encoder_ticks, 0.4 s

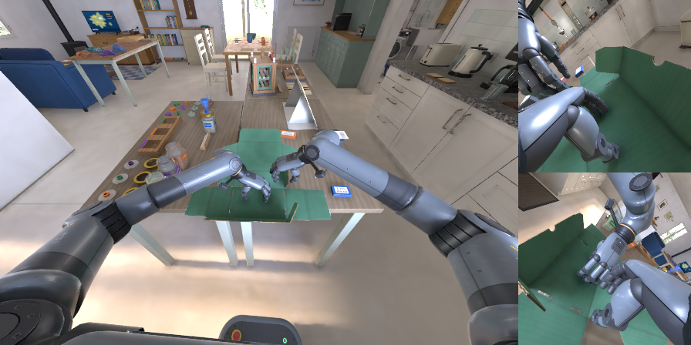R joints 49 46 -49 99 79 -62 -35, 591 -62 920, 14 -3 -99, 12 99 -2, 41, tips 17 18 123, 26 76 125, 6 76 125, -15 76 121. L joints 45 41 -52 92 85 -61 -43, 556 50 839, -1 -1 -100, -5 100 -1, 63, tips 17 -6 123, 27 -86 125, 6 -86 124, -16 -86 121. Torso joints 664. Base. Head 4 45. Camera 126 6 1421, 70 5 -71, 7 -100 0
2604,2575,1495,3180,2950,1343,1653,41,17,18,123,26,76,125,6,76,125,-15,76,121,2561,2517,1456,3094,3020,1350,1559,63,17,-6,123,27,-86,125,6,-86,124,-16,-86,121,664,0,0,2048,2093,2565

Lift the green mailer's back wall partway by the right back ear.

2608,2570,1495,3165,2957,1340,1644,42,17,18,123,26,76,125,6,76,125,-15,76,121,2552,2506,1456,3066,3035,1358,1527,44,16,-23,123,27,-86,125,6,-81,125,-16,-86,121,663,0,0,2048,2092,2565
